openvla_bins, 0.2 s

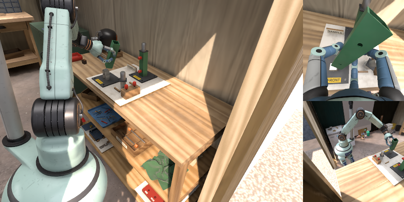R -245 -284 1133, 68 19 71, 42 70 -58, 37, tips 0 -37 147, 13 15 143, -17 14 143. Base. Camera 630, 5 -82 -57

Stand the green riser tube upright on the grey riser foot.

110 121 129 129 128 85 39 128 128 128 129 127 128 127 127 129 128 128 128
